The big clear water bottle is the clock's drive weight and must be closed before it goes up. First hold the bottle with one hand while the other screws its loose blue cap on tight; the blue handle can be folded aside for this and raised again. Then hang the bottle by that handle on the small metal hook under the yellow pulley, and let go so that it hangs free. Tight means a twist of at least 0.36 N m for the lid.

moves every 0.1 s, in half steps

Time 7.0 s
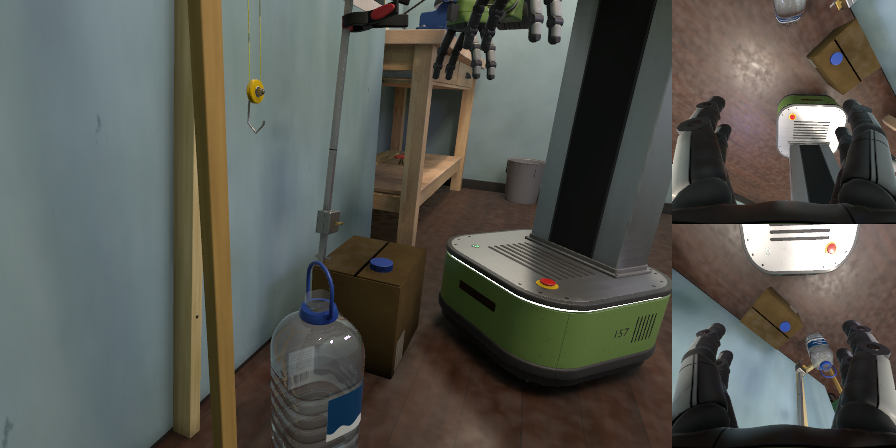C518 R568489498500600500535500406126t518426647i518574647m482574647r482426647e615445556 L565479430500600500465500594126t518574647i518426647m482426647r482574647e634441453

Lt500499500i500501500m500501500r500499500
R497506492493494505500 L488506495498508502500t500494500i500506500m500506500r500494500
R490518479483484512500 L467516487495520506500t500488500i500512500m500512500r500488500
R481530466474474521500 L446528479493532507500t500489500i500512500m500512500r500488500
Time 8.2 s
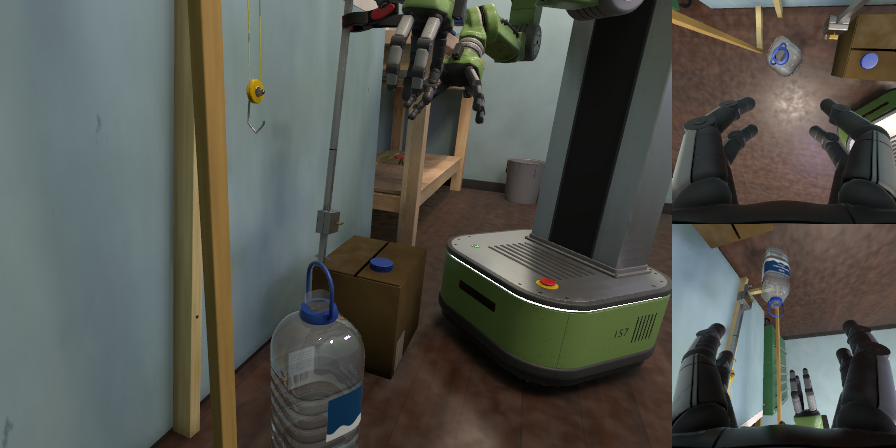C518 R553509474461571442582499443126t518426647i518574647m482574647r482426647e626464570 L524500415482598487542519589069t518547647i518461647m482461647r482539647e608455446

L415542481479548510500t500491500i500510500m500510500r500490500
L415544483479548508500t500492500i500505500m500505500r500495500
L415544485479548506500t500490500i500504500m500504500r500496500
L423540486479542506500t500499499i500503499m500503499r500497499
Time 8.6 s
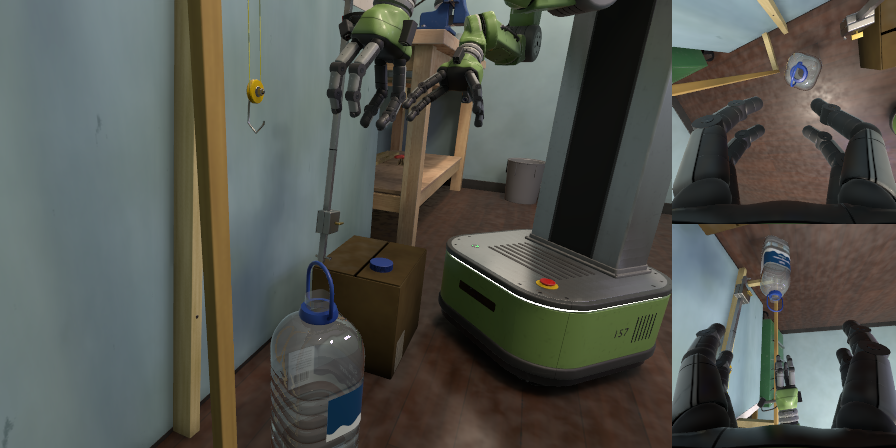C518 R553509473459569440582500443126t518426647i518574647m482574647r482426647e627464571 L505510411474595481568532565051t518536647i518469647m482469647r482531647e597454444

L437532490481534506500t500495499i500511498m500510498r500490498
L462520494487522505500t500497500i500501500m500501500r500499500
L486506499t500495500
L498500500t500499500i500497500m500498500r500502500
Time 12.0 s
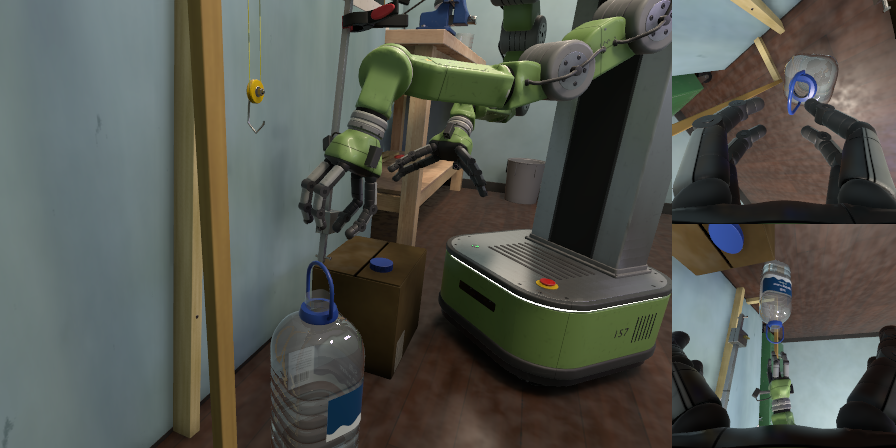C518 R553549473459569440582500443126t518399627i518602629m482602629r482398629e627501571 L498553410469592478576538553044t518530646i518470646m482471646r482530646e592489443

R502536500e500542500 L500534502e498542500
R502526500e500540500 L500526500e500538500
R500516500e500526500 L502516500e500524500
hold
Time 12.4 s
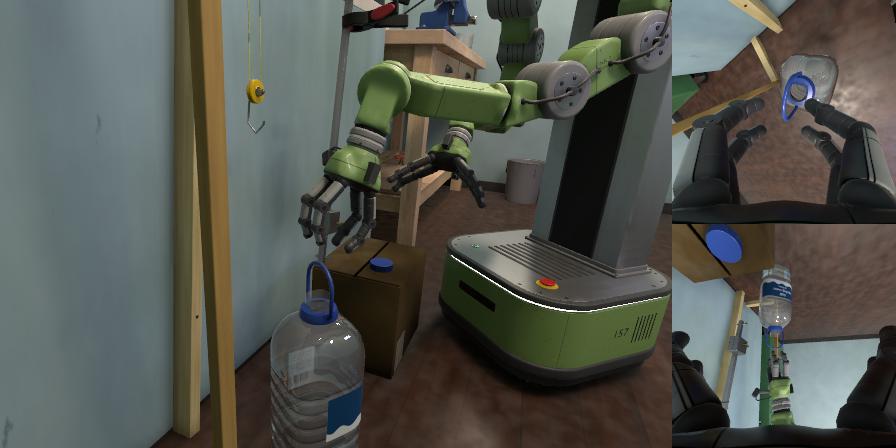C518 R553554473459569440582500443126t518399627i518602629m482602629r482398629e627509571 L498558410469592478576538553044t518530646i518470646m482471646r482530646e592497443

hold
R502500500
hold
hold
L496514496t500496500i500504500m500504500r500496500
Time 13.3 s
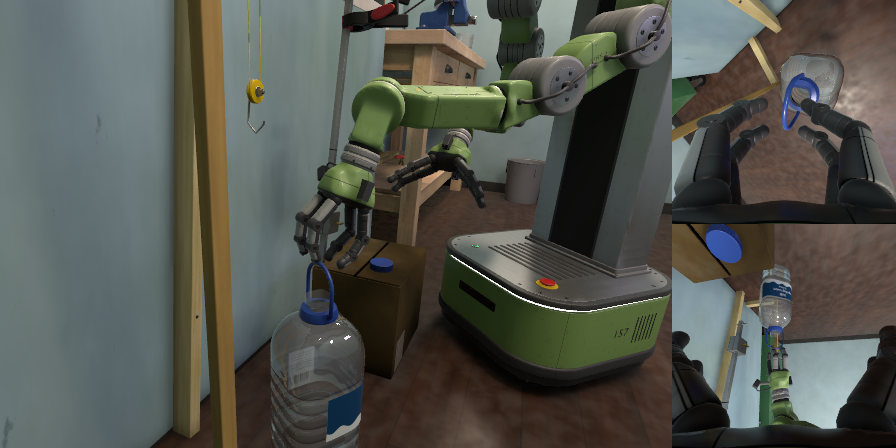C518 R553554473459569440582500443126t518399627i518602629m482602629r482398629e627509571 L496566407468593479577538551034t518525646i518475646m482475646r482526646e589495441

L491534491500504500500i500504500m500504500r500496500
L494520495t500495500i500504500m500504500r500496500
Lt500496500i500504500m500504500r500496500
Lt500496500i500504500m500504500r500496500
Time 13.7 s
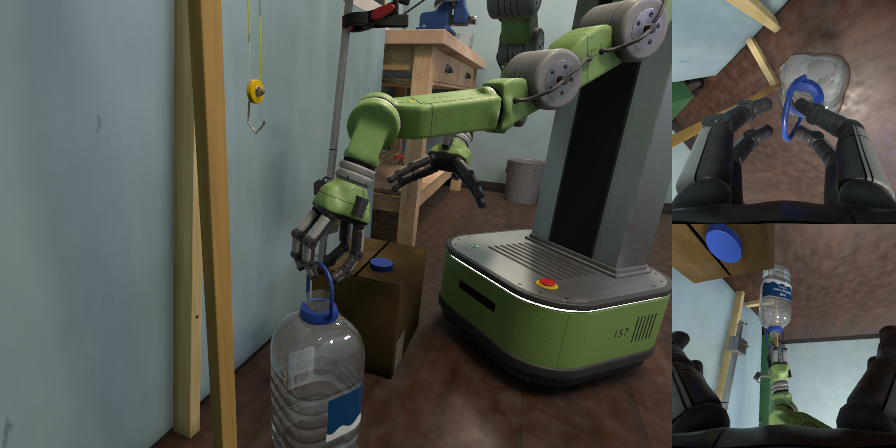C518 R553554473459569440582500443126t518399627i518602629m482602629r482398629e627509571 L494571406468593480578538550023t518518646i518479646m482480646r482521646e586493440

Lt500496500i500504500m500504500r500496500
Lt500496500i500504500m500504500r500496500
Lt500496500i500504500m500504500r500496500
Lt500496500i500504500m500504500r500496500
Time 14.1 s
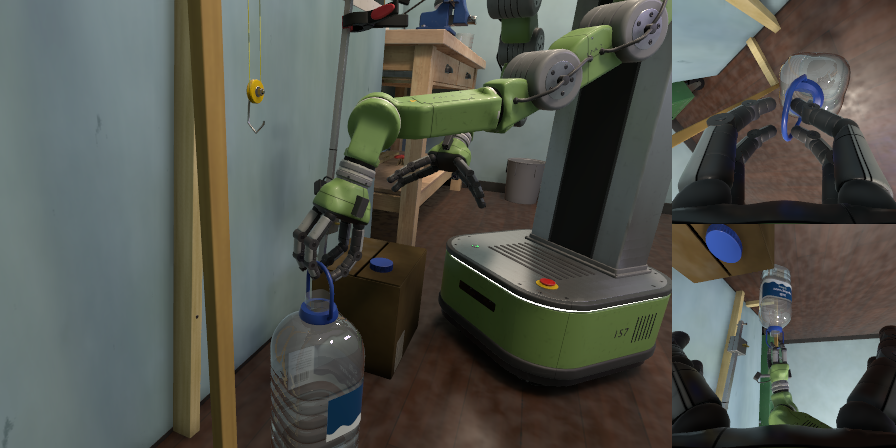C518 R553554473459569440582500443126t518399627i518602629m482602629r482398629e627509571 L494570406468593480578538550014t518514646i518484646m482484646r482516646e586493440

Lt500496500i500504500m500504500r500496500
Lt500496500i500504500m500504500r500496500
L500496500t500496500i500504500m500504500r500496500
L500486500t500495500i500504500m500504500r500496500
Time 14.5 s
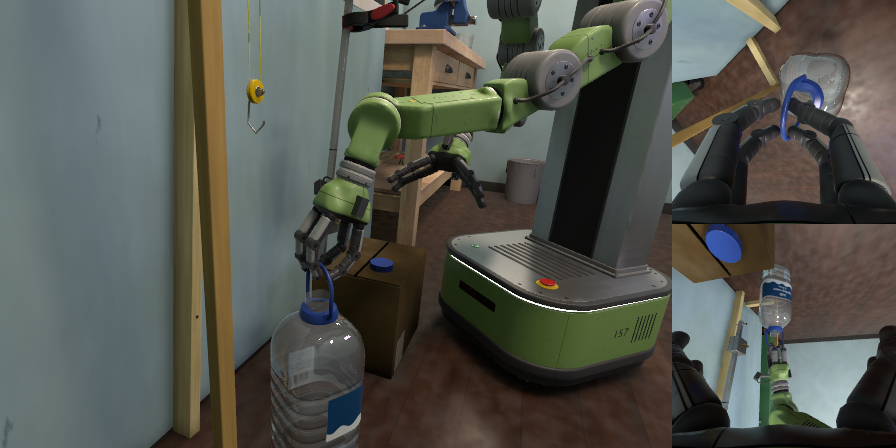C518 R553554473459569440582500443126t518399627i518602629m482602629r482398629e627509571 L494570406468593480578538550005t518509647i518488646m482489646r482512646e586493440

L498472500t500498500i500504500m500504500r500496500
L498466498t500500499i500505500m500499500r500496500
L496460498t500491496i500510496m500510496r500491496
L502468500500500500500t500479489i500526484m500527484r500474484
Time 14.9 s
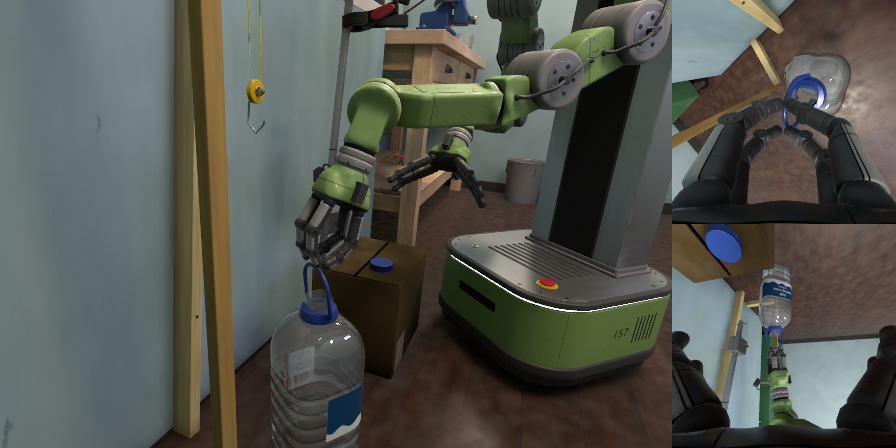C518 R553554473459569440582500443126t518399627i518602629m482602629r482398629e627509571 L494564406468592480578538550000t518507646i518493646m482491646r482507646e587493440

L500470500t500469480i500538470m500540470r500462471
L500482498t500469478i500540467m500541467r500461468
L500492500m500540468
Lr500462469
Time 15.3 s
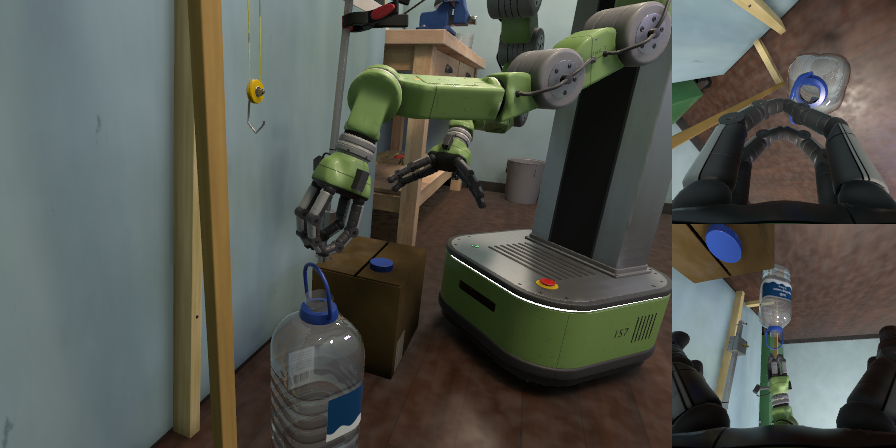C518 R553554473459569440582500443126t518399627i518602629m482602629r482398629e627509571 L493560406468592480578538550000t518503645i518494645m482495644r482504644e587493440

hold
Lt500476484i500534475m500533476r500468477
Lt500482489i500526483m500525484r500476484
Lt500489493i500517490m500516490r500484491
Lt500496497i500507496m500507496r500494497
L502496500t500502500i500498500m500497500r500503501
Lt500502499r500504500
Lt500501500i500498500r500503500
Lt500502501i500498502m500497502r500502502
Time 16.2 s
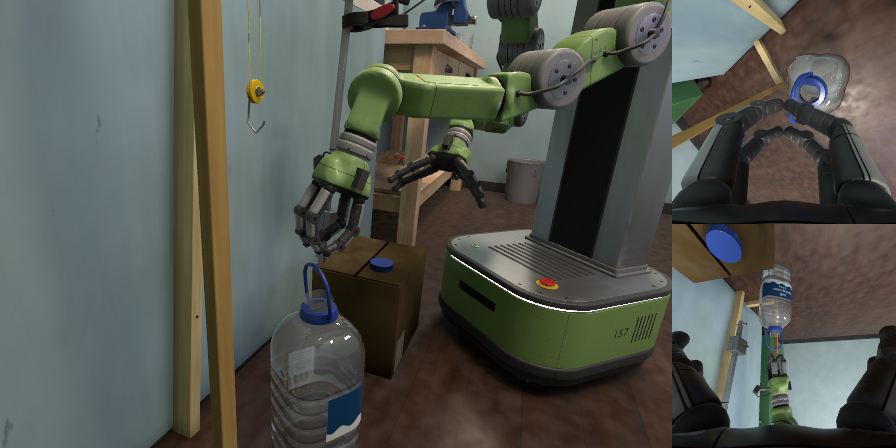C518 R553554473459569440582500443126t518399627i518602629m482602629r482398629e627509571 L493560406468592480578538550001t518508645i518491646m482491645r482509646e587493440

Lt500502502m500498502r500502502
Lt500501501i500500502m500499502r500501502
Lt500499501i500503501m500502501r500498501
L500500500t500508500i500493500m500493500r500506500
L496500498t500514500i500487499m500488500r500512500
L494500495500502500500t500517500i500483499m500484500r500516500
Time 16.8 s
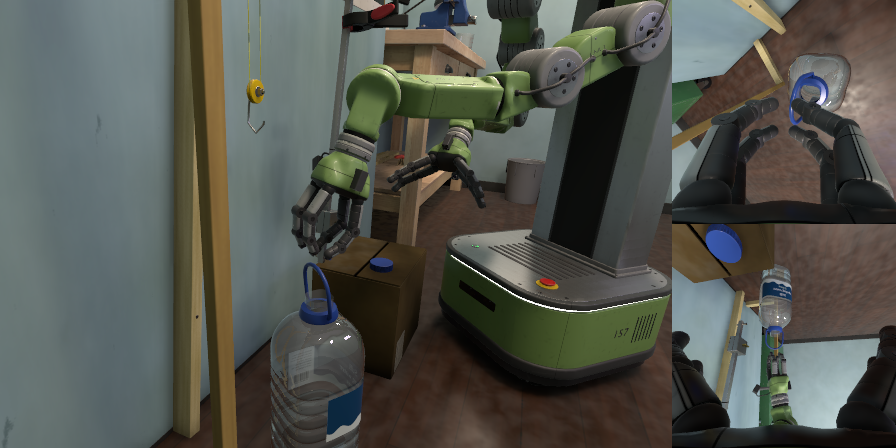C518 R553554473459569440582500443126t518399627i518602629m482602629r482398629e627509571 L493560405468592480578538550019t518518646i518483647m482483647r482517647e587492440

L494500495t500511500i500488500
L496502496t500505500
L496500496t500501500i500498500r500502500
L496506498t500499500m500500499
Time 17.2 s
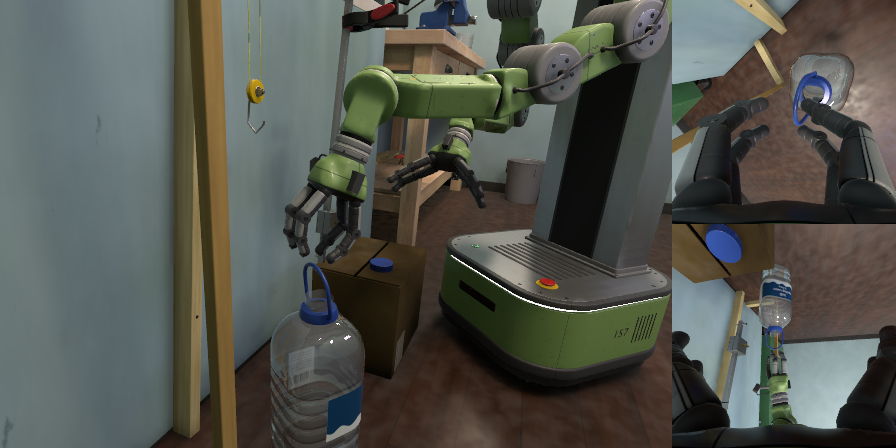C518 R553554473459569440582500443126t518399627i518602629m482602629r482398629e627509571 L492561404468593480578538549035t518526647i518475647m482474647r482525647e585491439

L498514500m500501500
L504524502
L504526502
L504524500
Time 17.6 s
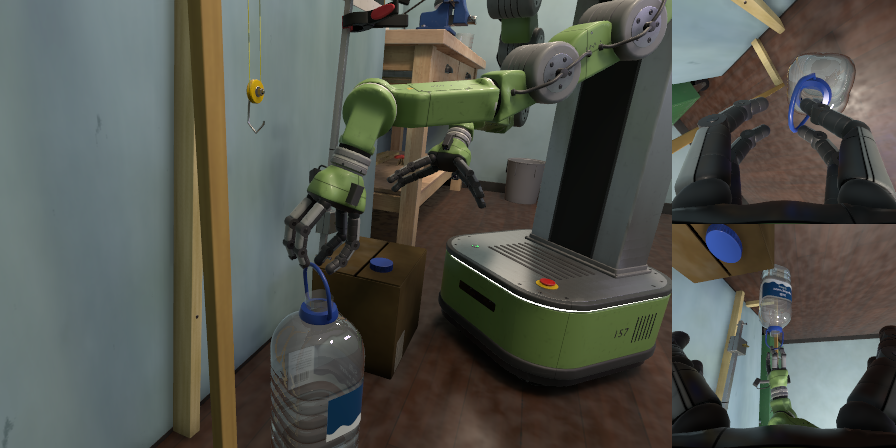C518 R553554473459569440582500443126t518399627i518602629m482602629r482398629e627509571 L492566405468593480579538549034t518525647i518475647m482475647r482525647e584490439

L504524500
L504522500
hold
L502500502
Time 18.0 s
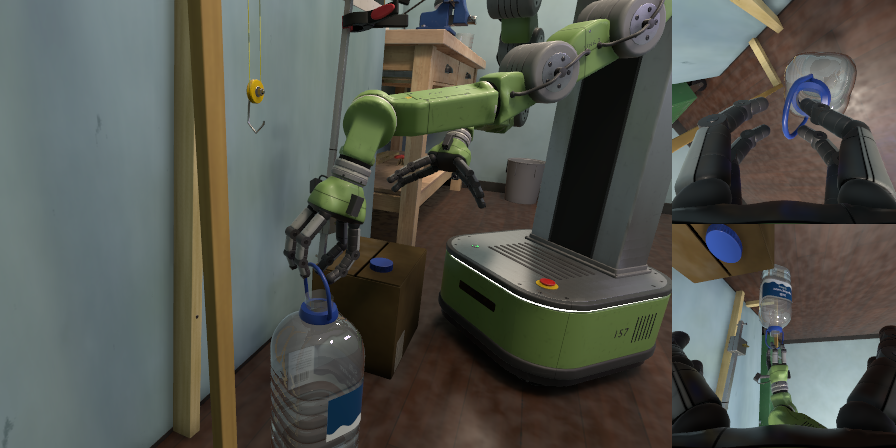C518 R553554473459569440582500443126t518399627i518602629m482602629r482398629e627509571 L492570405468593480578538549034t518525647i518475647m482475647r482525647e583490439

hold
hold
L496506498t500495500i500505500m500505500r500494500
L494514497
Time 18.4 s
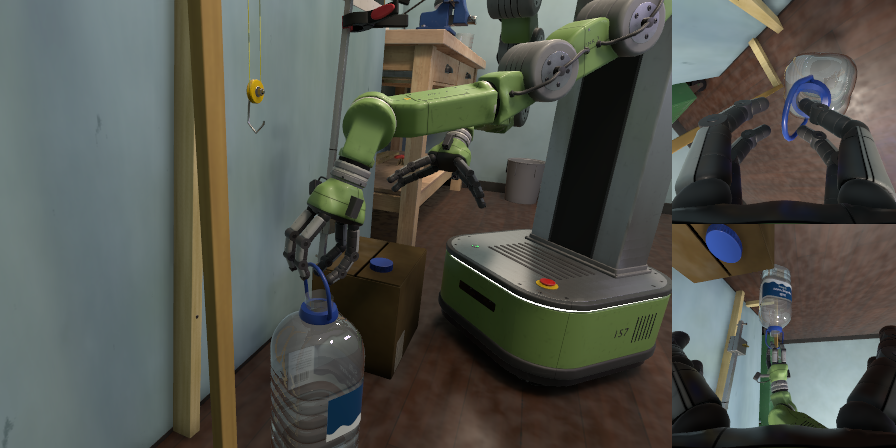C518 R553554473459569440582500443126t518399627i518602629m482602629r482398629e627509571 L492571405468593480578538549030t518522647i518477647m482477647r482523647e583490439

L496512498t500495500i500505500m500505500r500494500
L498506498t500495500i500505500m500505500r500494500
Lt500495500i500505500m500505500r500494500
Lt500495500i500505500m500505500r500494500
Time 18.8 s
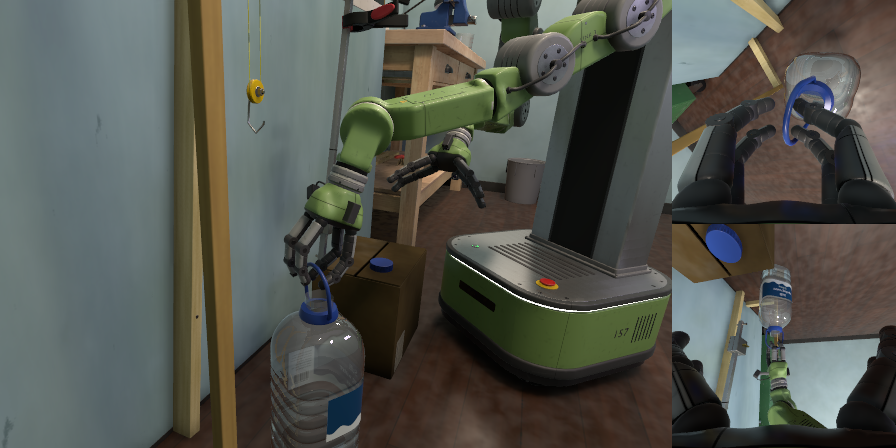C518 R553554473459569440582500443126t518399627i518602629m482602629r482398629e627509571 L491572404468593480578538549018t518516646i518482647m482483647r482516647e580488438

Lt500495500i500505500m500505500r500494500
Lt500495500i500505500m500505500r500494500
Lt500495500i500505500m500505500r500494500
Lt500495500i500505500m500506500r500494500
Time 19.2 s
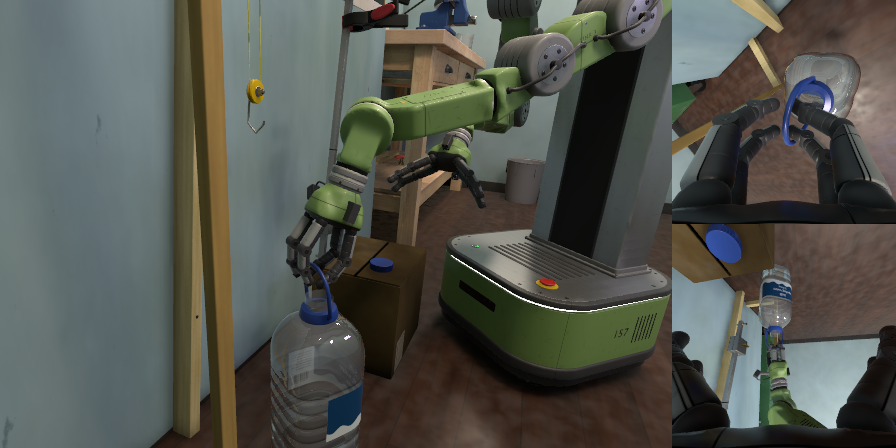C518 R553554473459569440582500443126t518399627i518602629m482602629r482398629e627509571 L491572404468593480578538549006t518510647i518488647m482489647r482509647e581488438

Lt500495500i500505500m500506500r500494500
Lt500495500i500505500m500506500
Li500505500r500497499
Lt500496498i500507497m500508496r500492496
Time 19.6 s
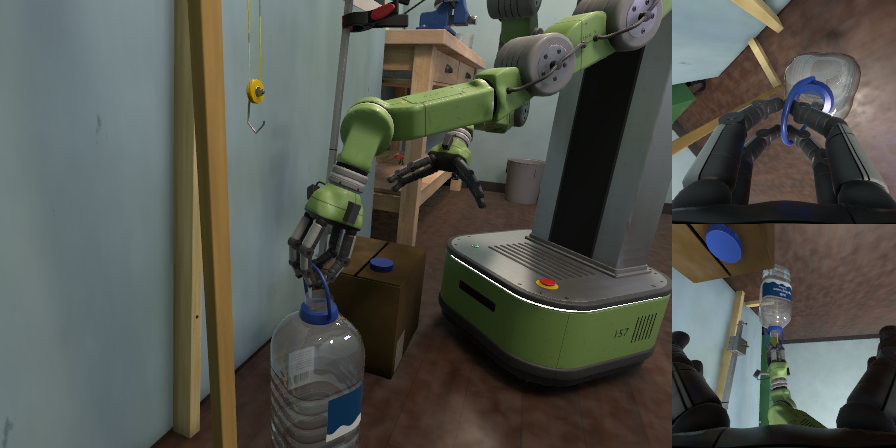C518 R553554473459569440582500443126t518399627i518602629m482602629r482398629e627509571 L491572404468593480578538549000t518506647i518493647m482494647r482506647e581488438

L502498500t500492497i500512495m500513494r500487494
Lt500496498i500506497m500507497r500493497
L502492502
L504486502
L504478502t500491496i500513494m500515493r500484493
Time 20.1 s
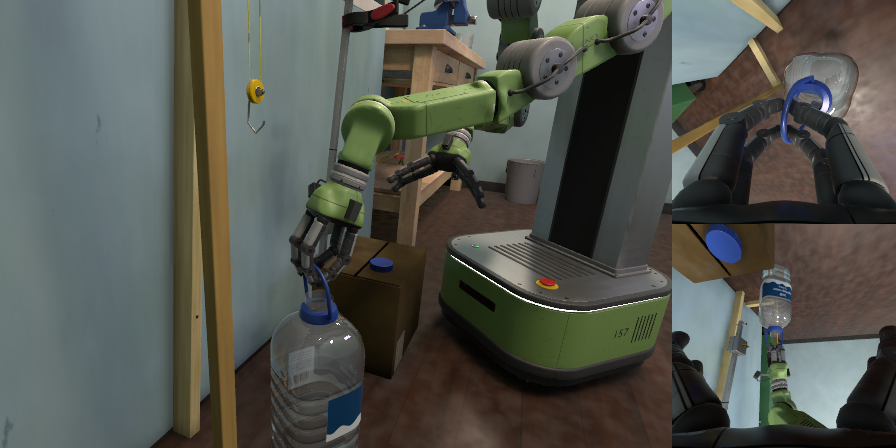C518 R553554473459569440582500443126t518399627i518602629m482602629r482398629e627509571 L492571405468593480579538549000t518506647i518493646m482494647r482506647e582489438

L504470502t500478487i500530481m500532480r500467479
L504458502t500467477i500542466m500544464r500454462
L504448504t501466476i500540466m500541464r500453460
L506444505
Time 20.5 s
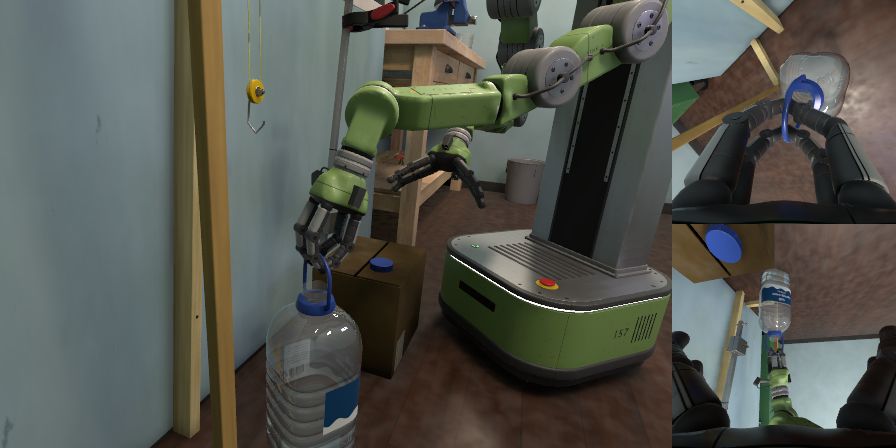C518 R553554473459569440582500443126t518399627i518602629m482602629r482398629e627509571 L493565405468593480579538549000t518506647i518498644m482499645r482506647e586492440

L510442505t501466475m500540465r500453459
L506456505
hold
hold
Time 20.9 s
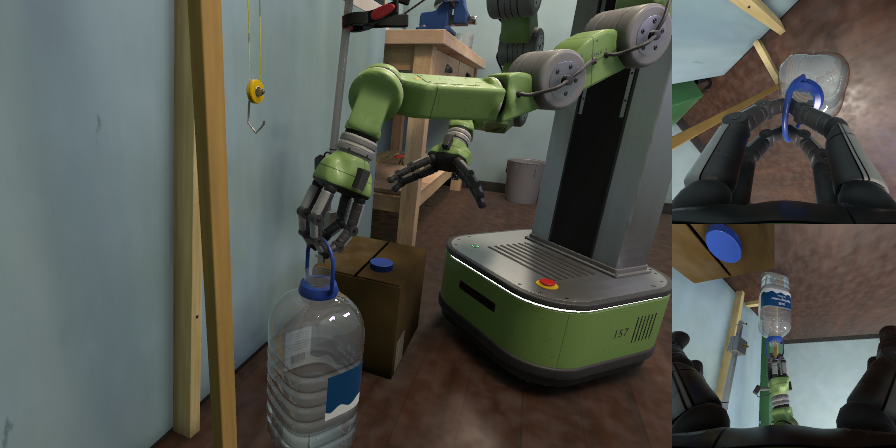C518 R553554473459569440582500443126t518399627i518602629m482602629r482398629e627509571 L494560406468593480579538549000t518506647i518498644m482498645r482507648e588493440

hold
L516488504500508502500
L531490507498516504500
L539492508498516504500
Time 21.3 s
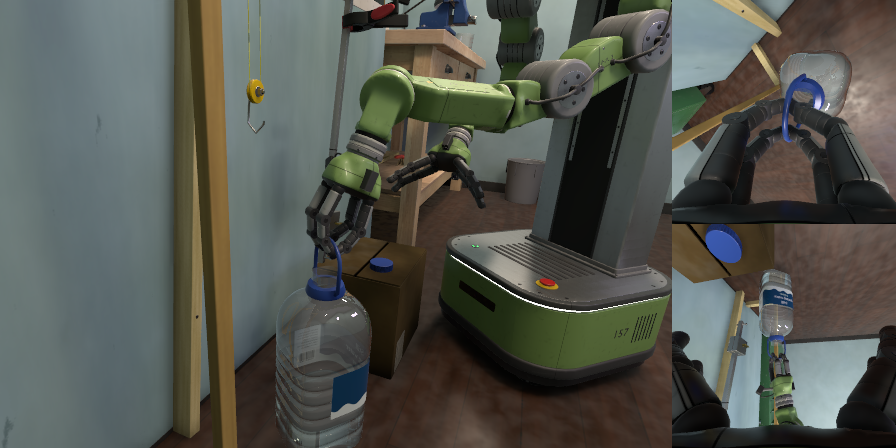C518 R553554473459569440582500443126t518399627i518602629m482602629r482398629e627509571 L498560407465592481581540543000t518506647i518498644m482498645r482507648e592496441

L537490508498516504500
L537490510500516504500
L539490512500518504500
L551488515499524506500
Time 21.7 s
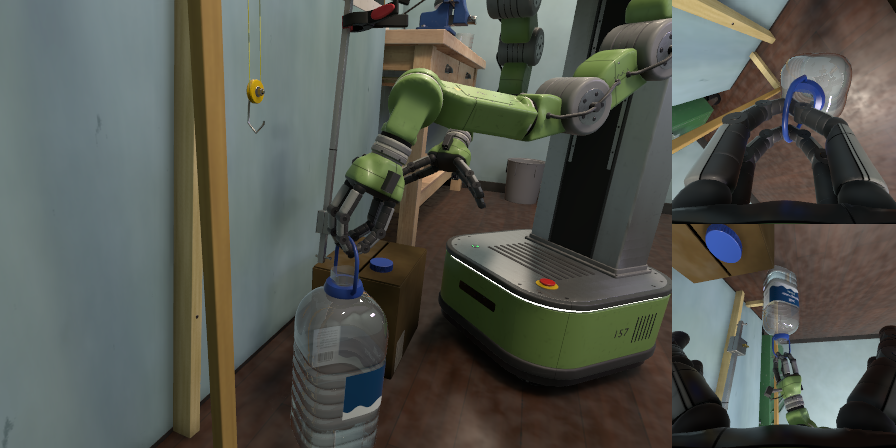C518 R553554473459569440582500443126t518399627i518602629m482602629r482398629e627509571 L506560409460590485585543531000t518506647i518498644m482498645r482507648e602503443

L567486517497530506500
L572486519499532508500
L572484519499532508500
L572482519499534508500
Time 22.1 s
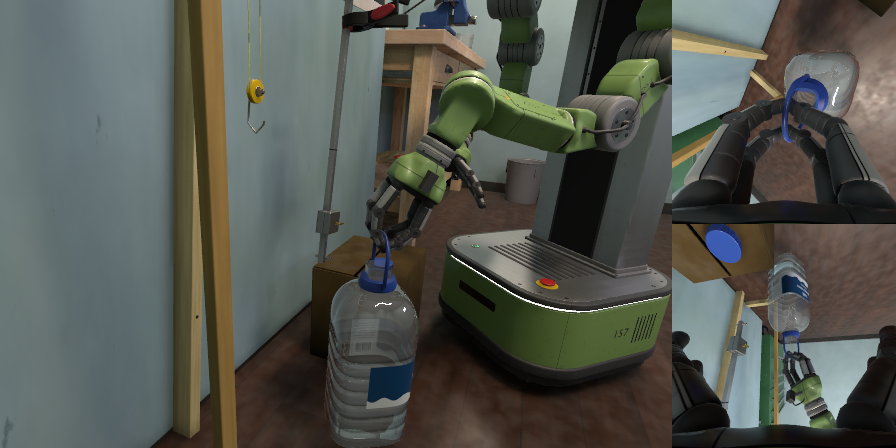C518 R553554473459569440582500443126t518399627i518602629m482602629r482398629e627509571 L521558413452588494587548510000t518506647i518498644m482499645r482507648e619510447

L572482519499534508500e566522519
L572482521501534506500e560518518
L572486523501534506500
L570486525503534508500
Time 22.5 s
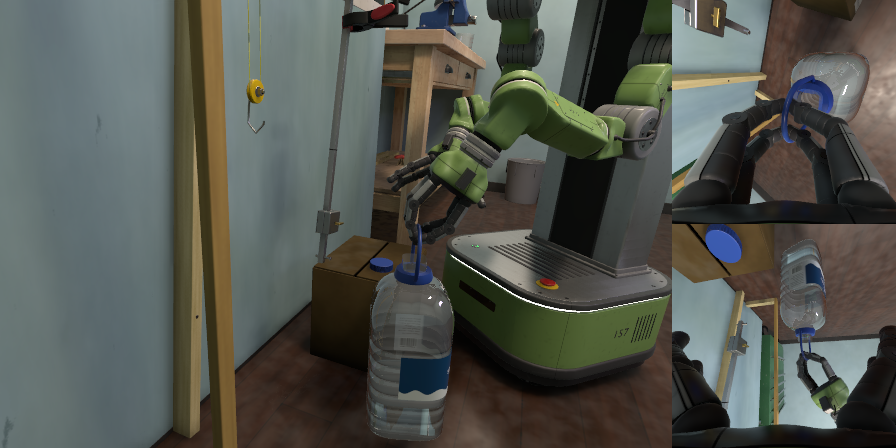C518 R553554473459569440583500444126t518399627i518602629m482602629r482398629e627510571 L536556418447585507584553488000t518506647i518498644m482499645r482507648e634514451

L571496529503532508500
L569500531503532508500
L567502531503532506500
L556498524504528504500
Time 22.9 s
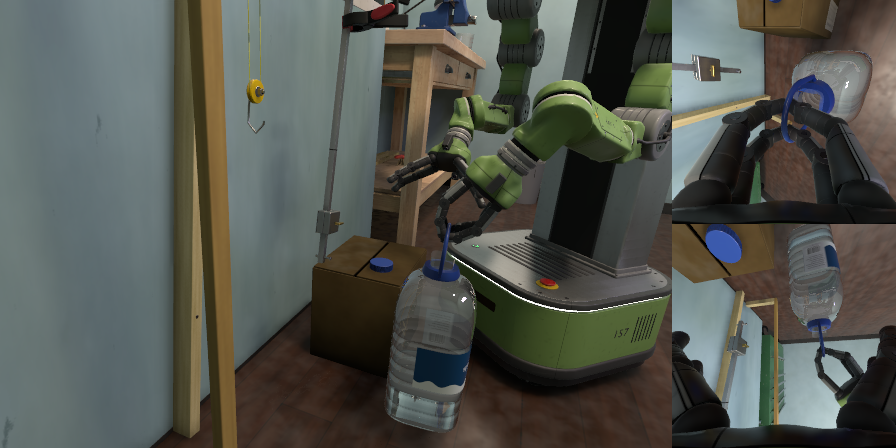C518 R553554473459569440582500443126t518399627i518602629m482602629r482398629e627510571 L550557425446581520576558470000t518506647i518498644m482499645r482507648e645515457

L542496518504522502500
L535500516504518502500
L534504518504516504500
L536508520504516504500
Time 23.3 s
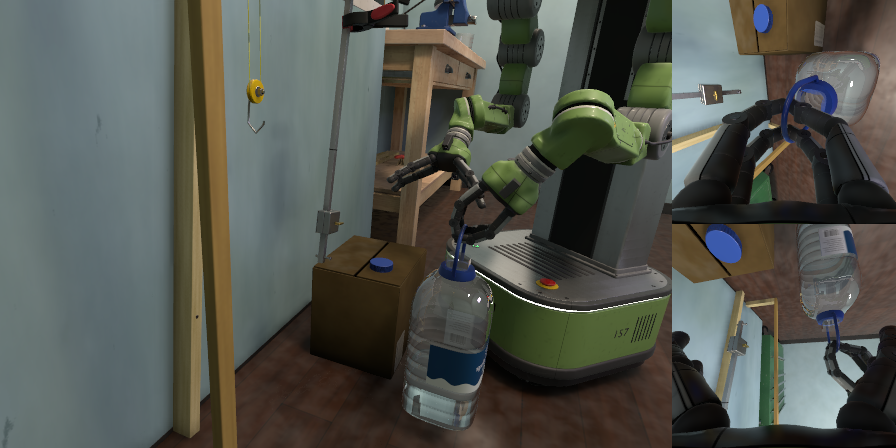C518 R553554473459569440582500443126t518399627i518602629m482602629r482398629e627510571 L558559429447579529569561461000t518506647i518498644m482499645r482507648e649515460

L532510517502516502500
L521514512502510500500
L508514505
L502514500
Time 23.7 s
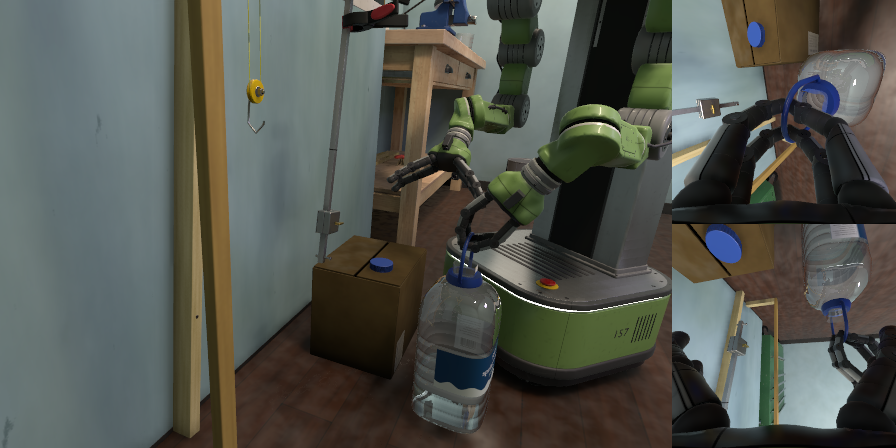C518 R553554473459569440582500443126t518399627i518602629m482602629r482398629e627510571 L561563431448579533566562458000t518506647i518498644m482499645r482507648e650515462

L502514500
L502516500
L502516500
L504514500
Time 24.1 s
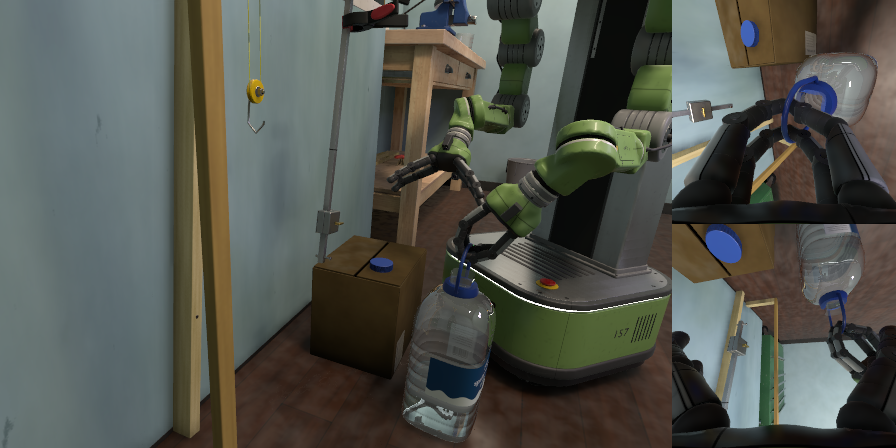C518 R553554473459569440582500443126t518399627i518602629m482602629r482398629e627510571 L561569431448579533566562458000t518507647i518498644m482499645r482507648e650516462

L502508500
L502502500
hold
hold
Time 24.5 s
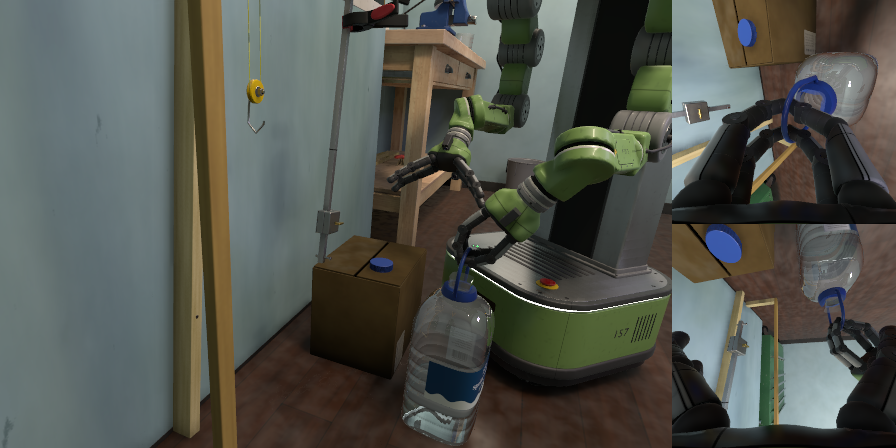C518 R553554473459569440582500443126t518399627i518602629m482602629r482398629e627510571 L561570431448579533566562458000t518506647i518498644m482499645r482507648e650516462

L521498488500498500500
L541502476500496500500
L547512475
L543526476
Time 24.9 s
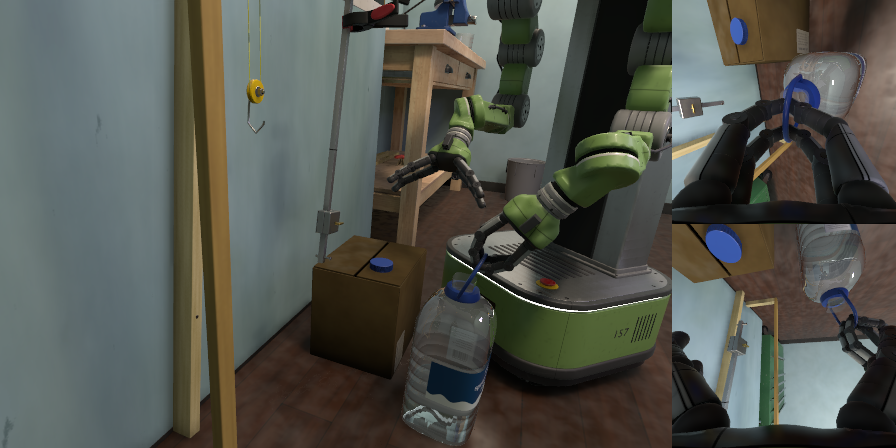C518 R553554473459569440582500443126t518399627i518602629m482602629r482398629e627510571 L568572426447578532567562459000t518506647i518498644m482499645r482507648e651516464

L536536478
L532538481
L530542485
L523542486
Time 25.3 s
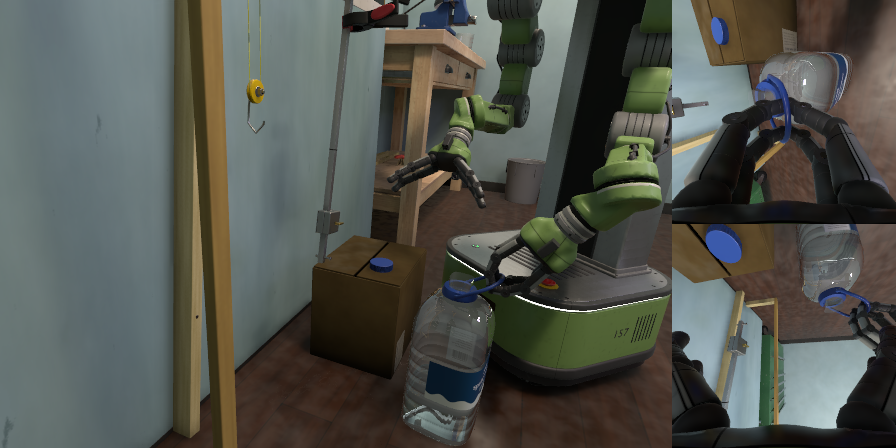C518 R553554473459569440582500443126t518399627i518602629m482602629r482398629e627510571 L575581422447578533567562459000t519506647i518498644m482498645r482507648e650517465

L513528491
hold
hold
L502498500
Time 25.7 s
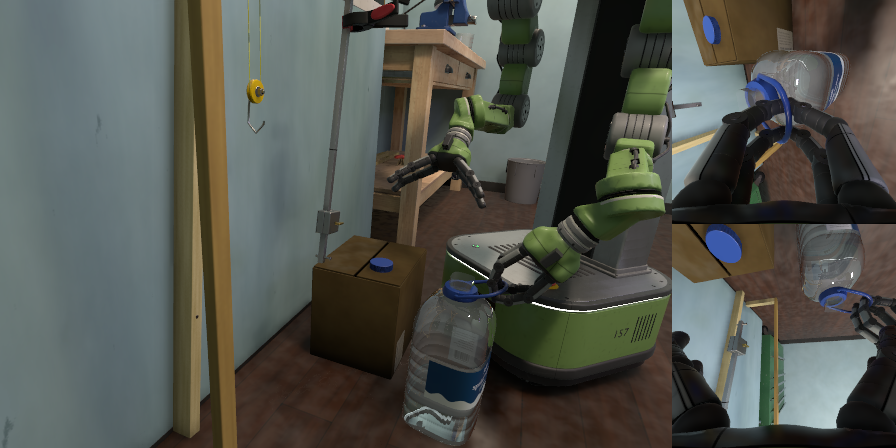C518 R553554473459569440582500443126t518399627i518602629m482602629r482398629e627510571 L576584422447578532567562459000t519506647i518498644m482498645r482506648e650517464

L502502500t500466476i500538468m500540467r500452459
Lt500481488i500523484m500524483r500468477
Lt500514499i500486501m500486500r500506496
L500498500t500538500i500458503m500458502r500538499
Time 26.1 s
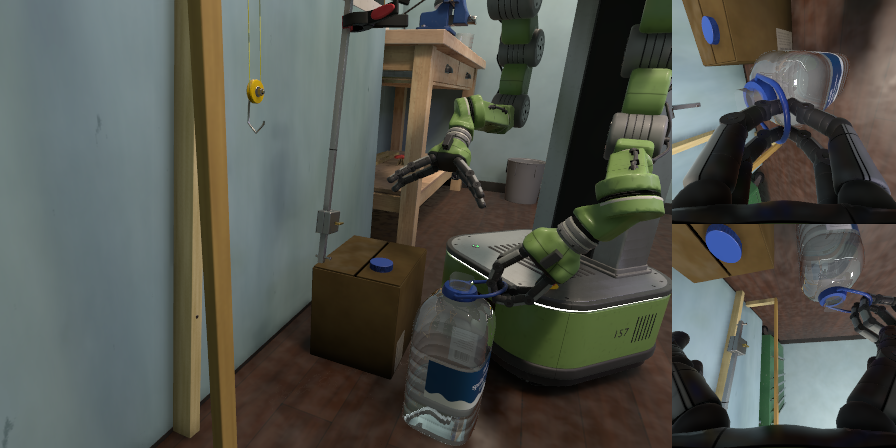C518 R553554473459569440582500443126t518399627i518602629m482602629r482398629e627510571 L576584422447579532567562459001t518512646i518495643m482493644r482507645e650518464

Lt500537501i500455503m500456502r500542500
Lt500529500i500464502m500463501r500535501
Li500484499m500483499
Lm500495499
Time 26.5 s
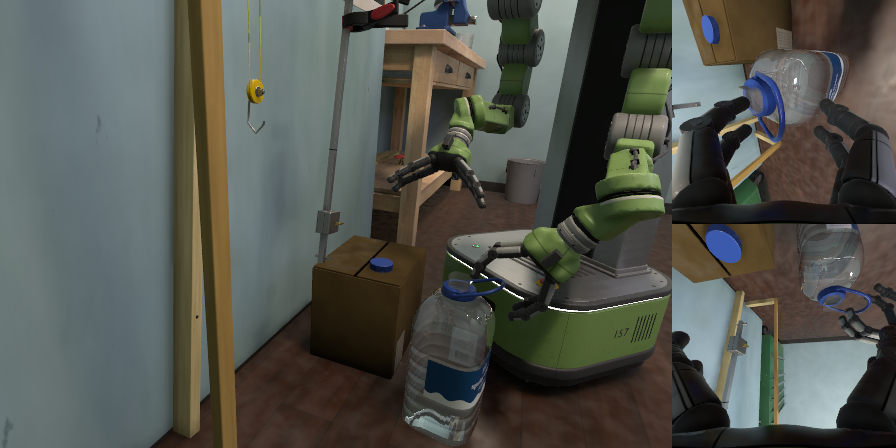C518 R553554473459569440582500443126t518399627i518602629m482602629r482398629e627510571 L576584422447579532567562459079t518548647i518453647m482452647r482547647e650517464

hold
hold
hold
hold
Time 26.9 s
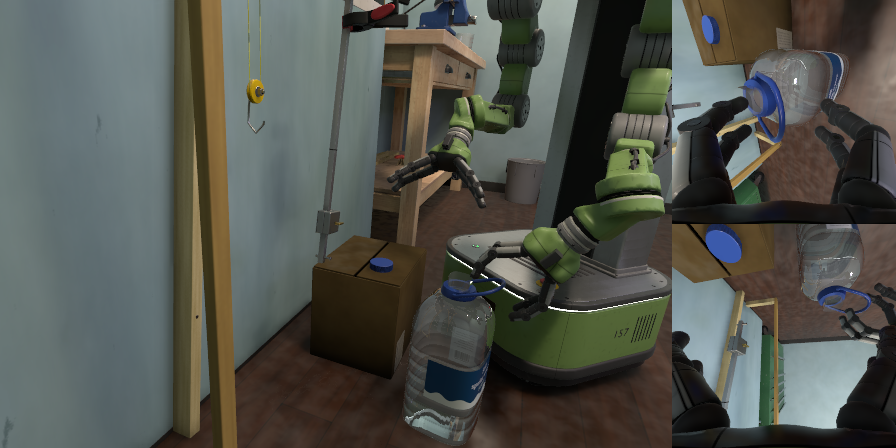C518 R553554473459569440582500443126t518399627i518602629m482602629r482398629e627510571 L576584422447579532567562459080t518548647i518452647m482452646r482547647e650517464

L500498500
hold
L502498500
L506490497
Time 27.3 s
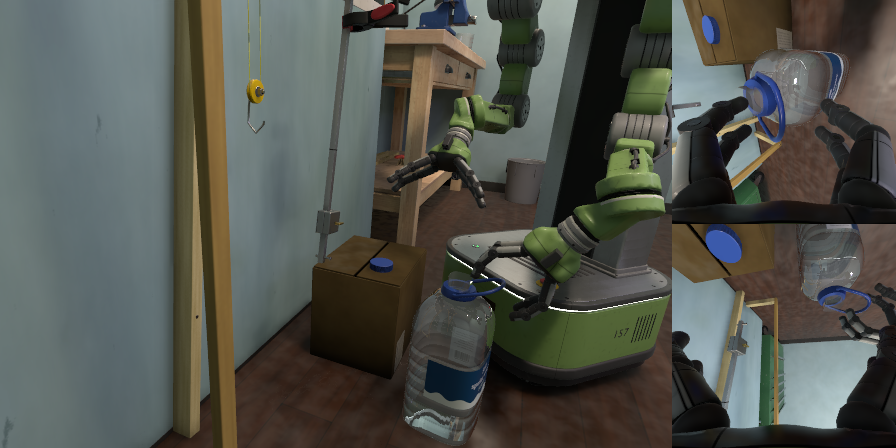C518 R553554473459569440582500443126t518399627i518602629m482602629r482398629e627510571 L576584422447579532567562459080t518548647i518452647m482452646r482547647e650517464

L511480493
L517470492
L519462492
L515448493500498498500
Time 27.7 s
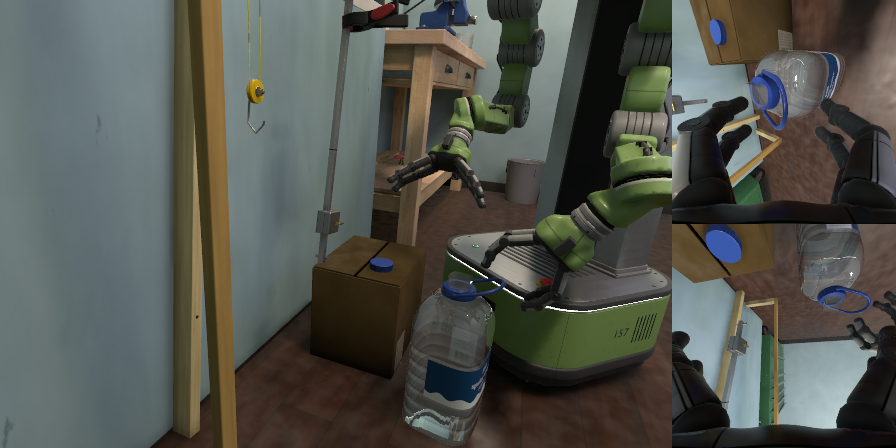C518 R553554473459569440582500443126t518399627i518602629m482602629r482398629e627510571 L579577420447579532567562459080t518548647i518452647m482452646r482547647e650516466

L506440499502496496500
L486444519507482487500
L466454541514468477500
L448464561519454468500
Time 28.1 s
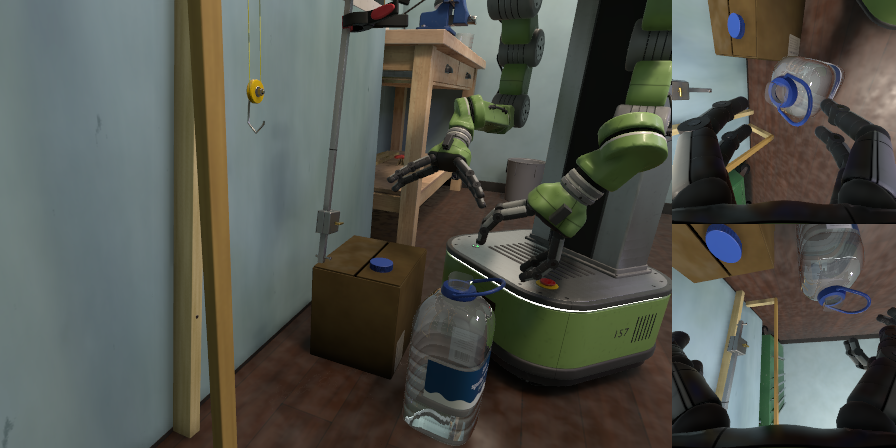C518 R553554473459569440582500443126t518399627i518602629m482602629r482398629e627510571 L575566425452583529581554476080t518548647i518452647m482452646r482548647e653514468

L436470574520442464500
Re500498500 L430474579518436464500e503498468
L430476579518436464500e480500460
L432480578516434465500e460498462
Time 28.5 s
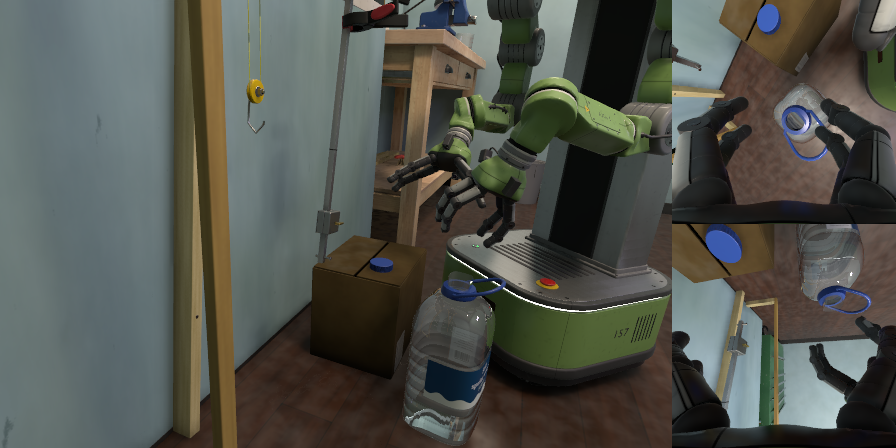C518 R553554473459569440582500443126t518399627i518602629m482602629r482398629e627509571 L561561442466592520593529524080t518548647i518452647m482452646r482548647e653512461

R502502498 L434488578513434469500
R511516487 L440510576509438471500
R521532474500498502500 L444528573507440473500
R532548461 L447544569504440476500
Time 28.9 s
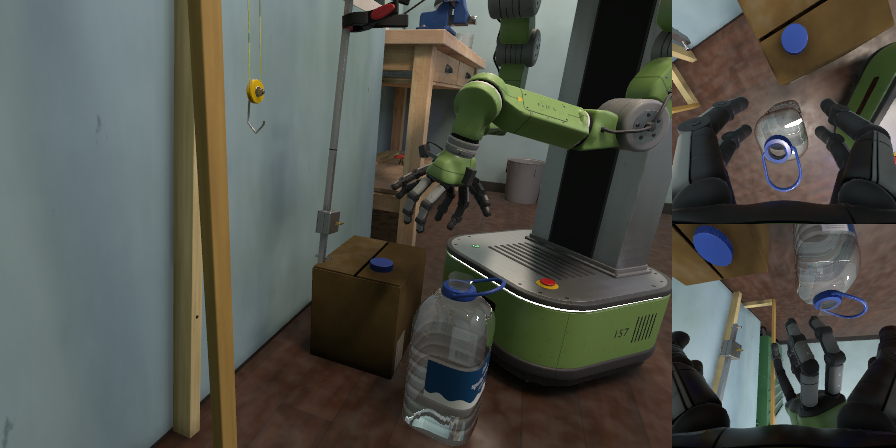C518 R556559469459569440583500444126t518399627i518602629m482603628r482398629e625510571 L548564458479597512576508565080t518548647i518452647m482452646r482548647e640511457

R541560454 L449550569502442478500
R545564450500498500500 L451554569502442480500
R545564450 L453554568500442480500
R551558435 L433540584499436486500
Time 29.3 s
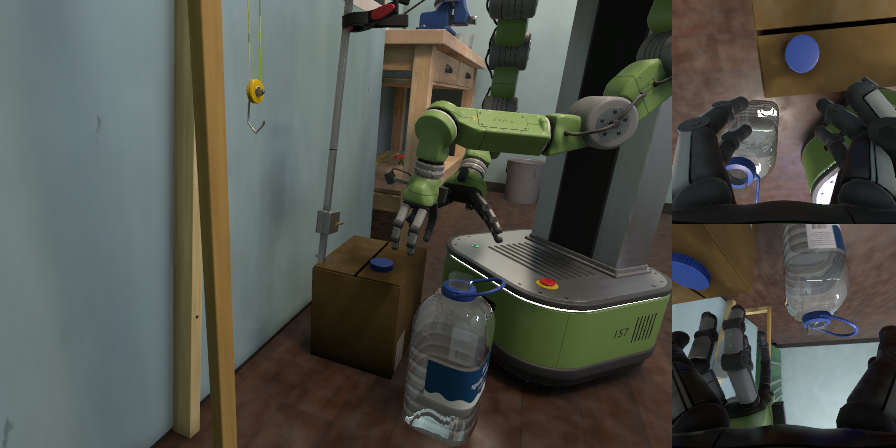C518 R562570466459569440582499442126t518399627i518602629m482603628r482390621e620512571 L542579468490599509547497588075t518543648i518452647m482452646r482548647e626510458

R503500494502500502500r500509508 L509488489496508502500t500505499
Rr500513511 L529468467t500508499
Rr500512509 Lt500509498
R500500496504494500500r500502502 Lt500502499
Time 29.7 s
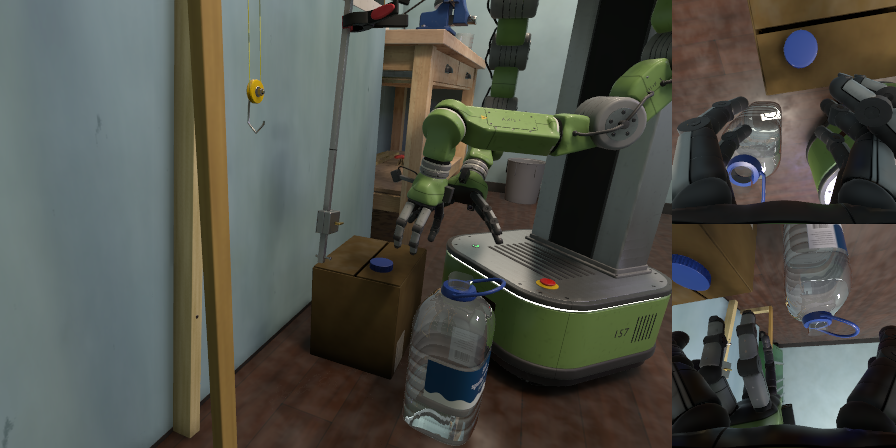C518 R562571465458569441581500442126t519399627i518602629m482603628r482400630e620512571 L545577465488599510556499583081t518549647i518452647m482452646r482548647e629510458

Rr500499500 L496498504
R504496500 L494496499t500501500
R509496515r500502502 L491496489
R515500532r500504503 L484496478496496498500
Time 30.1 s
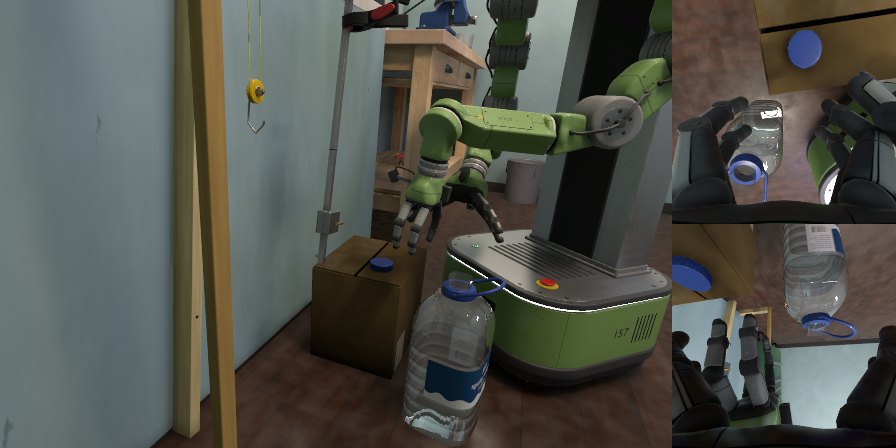C518 R563571467459569440582500443126t518399627i518602629m482603628r482397628e621512572 L543576464489599508555499584081t518549646i518452647m482452646r482548647e628510458

R522506544 L479498470496494496500
R534510538r500500499 L470502481498492496500t500499500
R553518517500498500500 L456506502499486494500
R559522498 L446510521497480494500
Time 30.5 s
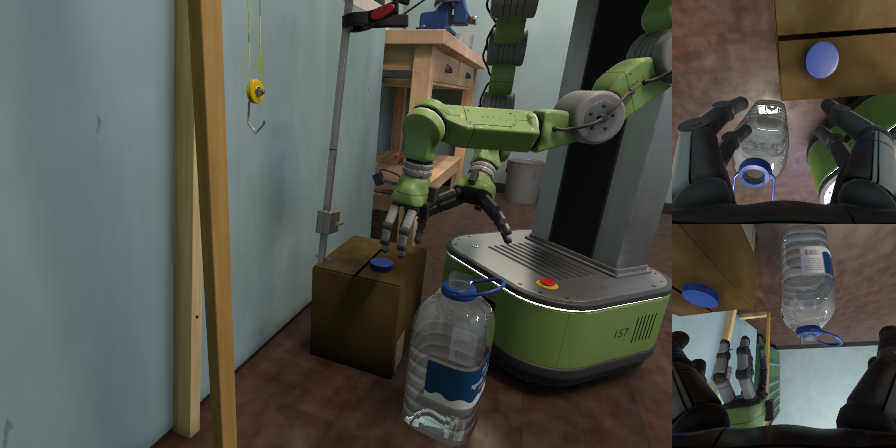C518 R572574473459569441583500444126t518399627i518602629m482603628r482401631e621509580 L536578462492600506548498588081t518549646i518452647m482452646r482548647e619508457

R556526483500496500500r500497498 L438514534497476494500
R540526466 L441516542497474494500
R513524447500496500500 L457514546497472494500
R491522433 L481514552497470494500
